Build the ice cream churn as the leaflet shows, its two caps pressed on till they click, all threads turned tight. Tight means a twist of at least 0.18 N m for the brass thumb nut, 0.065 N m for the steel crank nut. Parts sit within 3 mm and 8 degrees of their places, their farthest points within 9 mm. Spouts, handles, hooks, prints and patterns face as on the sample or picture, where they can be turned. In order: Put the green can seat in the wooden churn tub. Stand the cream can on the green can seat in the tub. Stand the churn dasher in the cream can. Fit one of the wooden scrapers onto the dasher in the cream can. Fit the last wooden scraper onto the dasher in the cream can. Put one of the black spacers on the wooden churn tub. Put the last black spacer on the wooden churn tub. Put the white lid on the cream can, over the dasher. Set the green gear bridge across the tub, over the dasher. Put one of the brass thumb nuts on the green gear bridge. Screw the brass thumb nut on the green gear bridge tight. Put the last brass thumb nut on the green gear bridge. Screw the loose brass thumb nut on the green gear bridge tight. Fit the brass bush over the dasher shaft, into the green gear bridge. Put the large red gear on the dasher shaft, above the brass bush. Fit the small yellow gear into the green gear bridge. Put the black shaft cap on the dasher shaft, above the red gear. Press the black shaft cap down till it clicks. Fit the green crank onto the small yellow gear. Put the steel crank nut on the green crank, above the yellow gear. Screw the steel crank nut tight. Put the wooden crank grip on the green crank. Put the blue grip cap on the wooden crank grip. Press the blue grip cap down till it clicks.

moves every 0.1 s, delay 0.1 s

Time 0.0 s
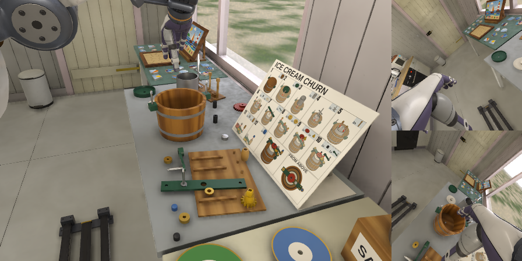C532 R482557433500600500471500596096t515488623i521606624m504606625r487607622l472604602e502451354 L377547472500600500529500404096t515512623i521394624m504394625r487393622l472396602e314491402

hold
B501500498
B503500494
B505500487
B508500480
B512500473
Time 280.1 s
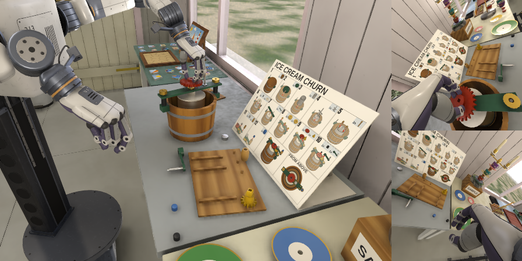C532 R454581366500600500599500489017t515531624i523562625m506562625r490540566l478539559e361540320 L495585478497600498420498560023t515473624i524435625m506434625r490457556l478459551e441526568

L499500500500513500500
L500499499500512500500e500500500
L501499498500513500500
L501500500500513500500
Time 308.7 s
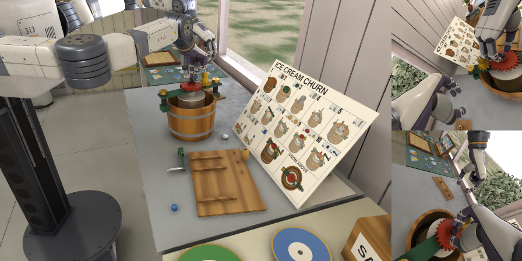C532 R494587477500600500546500589021t515529624i524565625m506565625r490540566l479539560e441543386 L507581521500600500416500554034t515478624i524429625m506429626r490460566l478461559e422531586

hold
hold
Rt500505500i500495500m500495500
hold
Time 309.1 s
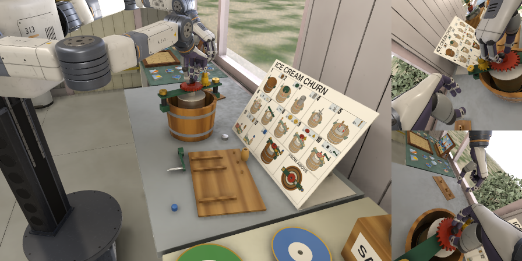C532 R494587477500600500546500589019t515530624i524564625m506564625r490540566l479539560e441543386 L507581521500600500416500554034t515478624i524429625m506429626r490460566l478461559e422531586

Rt500505500i500495500m500495500
Rt500504500i500495500m500495500
Rt500499500i500495500m500500499
Rt500502499i500499499m500499499
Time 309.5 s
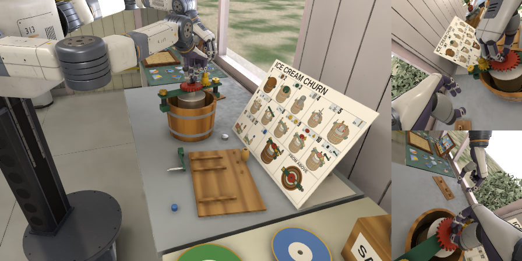C532 R494587477500600500546500589011t515533625i524558626m506560626r490540566l479539560e441543386 L507581521500600500416500554034t515478624i524429625m506429626r490460566l478461559e422531586

Ri499500499r500500499l500500499
Ri499501500r500500498
R500499500l500500498
R500497500i500499500
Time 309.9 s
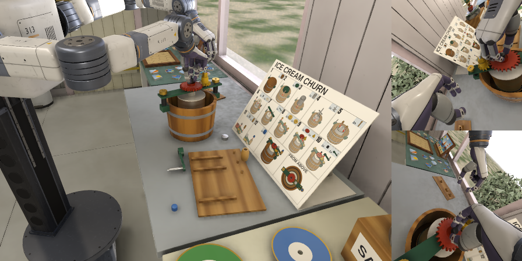C532 R494587477500600500546500589012t515533624i524559626m506560625r490540565l478539559e441543386 L507581521500600500416500554034t515478624i524429625m506429626r490460566l478461559e422531586

R500496500
R500497500l501500500
hold
hold
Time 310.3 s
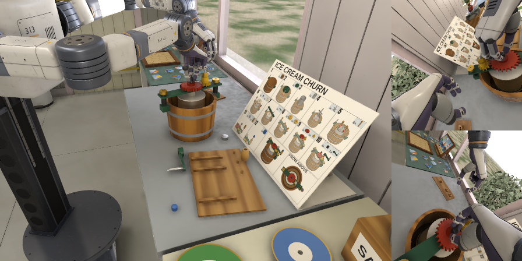C532 R494586477500600500546500589011t515533624i524559626m506560625r490540564l479539558e441542386 L507581521500600500416500554034t515478624i524429625m506429626r490460566l478461559e422531586

hold
R500495500
R500490500
R500490500
hold
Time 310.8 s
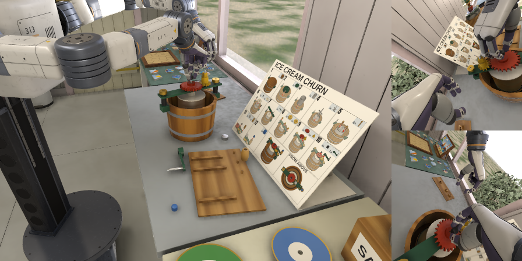C532 R494583477500600500546500589011t515533624i524559626m506560625r490540564l479539558e441541386 L507581521500600500416500554034t515478624i524429625m506429626r490460566l478461559e422531586

hold
hold
Rt501506499i499497499m500496499r500501499l500500499
Rt501508498i499496498m500495498r500500497l500500498
Rt501508498r500500497
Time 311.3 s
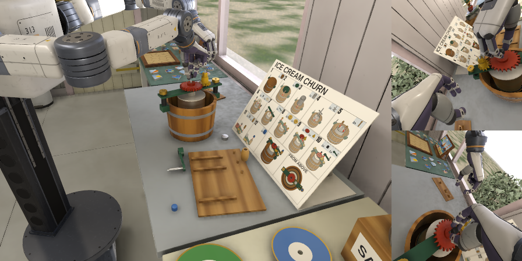C532 R494583477500600500546500589010t515534624i524559625m506559625r490541564l479539557e441541386 L507581521500600500416500554034t515478624i524429625m506429626r490460566l478461559e422531586

Rr500500497l501501498
Rr500500497l501501498
Rl500501498
Ri500497500r500501497l500500498
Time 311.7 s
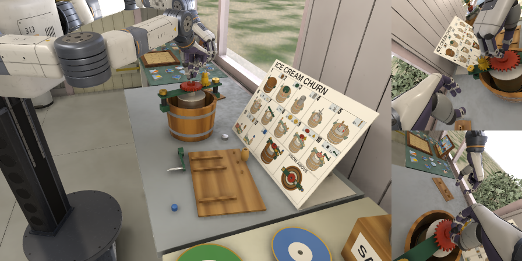C532 R494583477500600500546500589009t515534624i524558625m506559625r490540560l479541554e441541386 L507581521500600500416500554034t515478624i524429625m506429626r490460566l478461559e422531586

R500501500500500499500
R500501500501500497500l500501498
R500503500502500496500
R500507499r499501499
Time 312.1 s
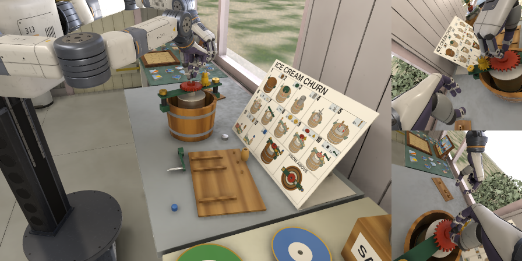C532 R494583477503600501546497589009t515535624i524558626m506559625r490541558l478541552e440542385 L507581521500600500416500554034t515478624i524429625m506429626r490460566l478461559e422531586

R500510500
R500511500
R500508501
R500505500
